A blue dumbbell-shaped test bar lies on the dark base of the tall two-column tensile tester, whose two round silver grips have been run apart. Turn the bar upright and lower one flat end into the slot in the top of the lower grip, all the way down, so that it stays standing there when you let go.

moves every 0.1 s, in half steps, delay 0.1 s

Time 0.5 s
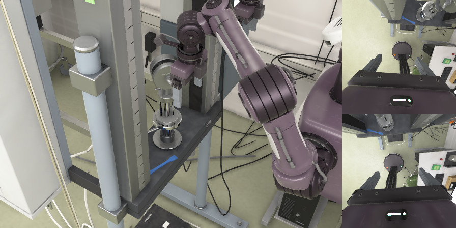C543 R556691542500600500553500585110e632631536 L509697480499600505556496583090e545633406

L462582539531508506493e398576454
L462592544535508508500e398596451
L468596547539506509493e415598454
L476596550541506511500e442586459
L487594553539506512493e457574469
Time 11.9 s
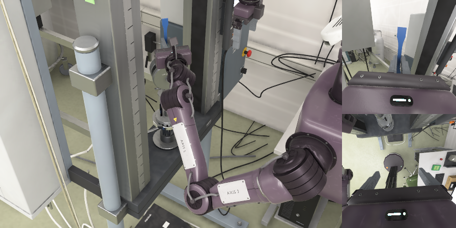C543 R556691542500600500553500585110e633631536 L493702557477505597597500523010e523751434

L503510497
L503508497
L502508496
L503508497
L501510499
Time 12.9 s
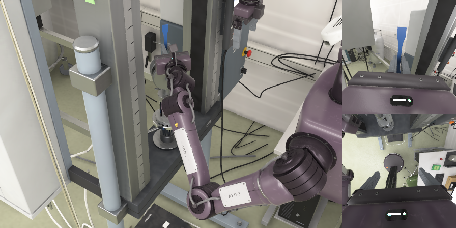C543 R556691542500600500553500585110e633631536 L493708557477505597597500523010e525753432

L501510499
L501510499
L501508499
L503508497
L503508497
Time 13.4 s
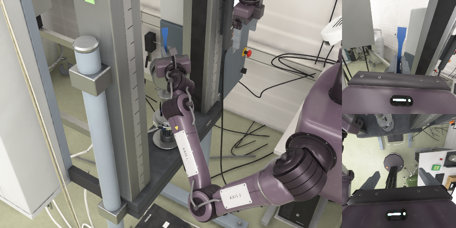C543 R556691542500600500553500585110e633631536 L493711557477505597597500523010e526755430

L503506497
L503506497
L503506497
L501504499
L501502499
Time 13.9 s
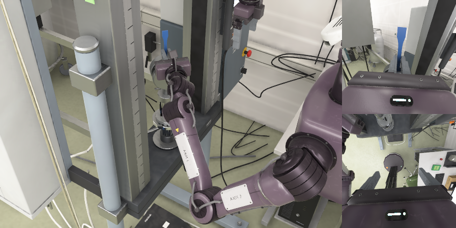C543 R556691542500600500553500585110e633631536 L493713557477505597597500523010e526756430

L503502497
L503504497
L501506499
L501498499
hold
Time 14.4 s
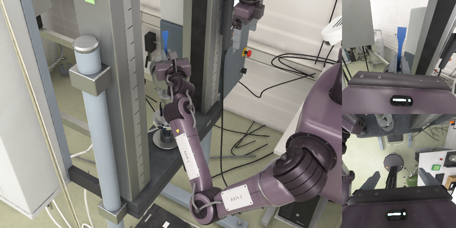C543 R556691542500600500553500585110e633631536 L493714557477504597597500523010e527756429

hold
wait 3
L503500497500500500530
hold
hold
hold
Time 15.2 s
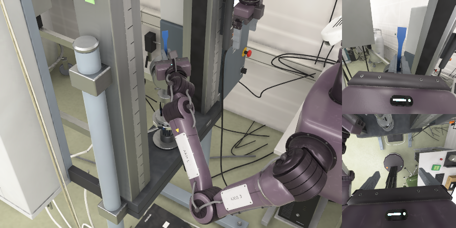C543 R556691542500600500553500585110e633631536 L493714557477505597597500523010e526756430

hold
hold
hold
hold
L503496494
L503496486501500501500
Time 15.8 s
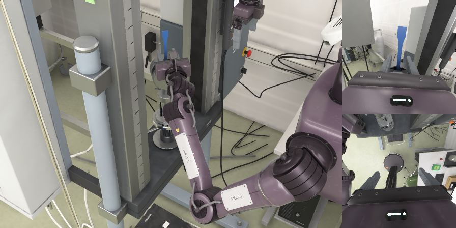C543 R556691542500600500553500585110e633631536 L493714557477505597597500523040e526756430

L506498475504500502500
L511498462507500502500
L514496448508500503500
L516494435511500503500
L516494430514500503500
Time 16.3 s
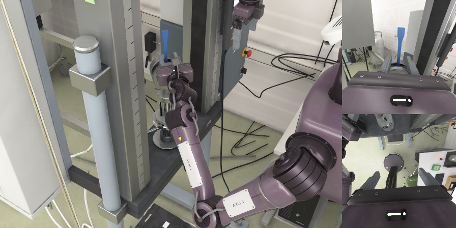C543 R556691542500600500553500585110e633631536 L495713549477500597597500523040e529759423

L516494435514502503500
L514496448513502502500
L511496465510500502500
L508498479
L504498490501500501500
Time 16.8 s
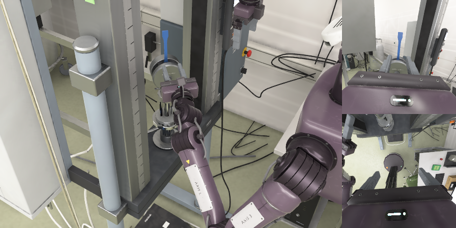C543 R556691542500600500553500585110e632631536 L499712534478488597598500522040e536765409

hold
hold
hold
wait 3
L504500499
hold
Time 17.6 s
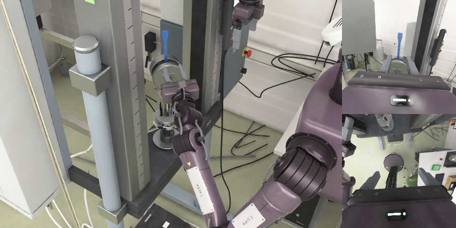C543 R556691542500600500553500585110e632631536 L499712533478488597598500522040e536765407

hold
hold
hold
hold
hold
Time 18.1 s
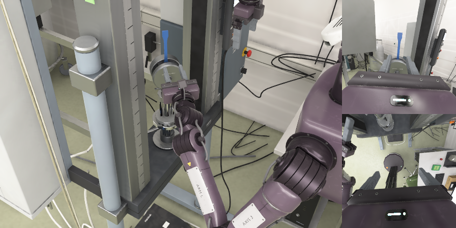C543 R556691542500600500553500585110e632631536 L499712533478488597598500522040e536765407

hold
hold
hold
hold
hold
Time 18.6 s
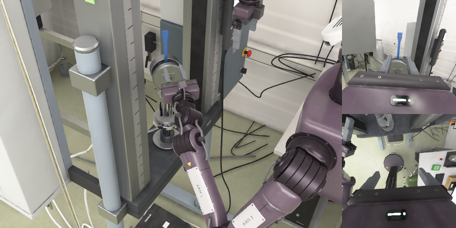C543 R556691542500600500553500585110e632631536 L499712533478488597598500522040e536765407

done
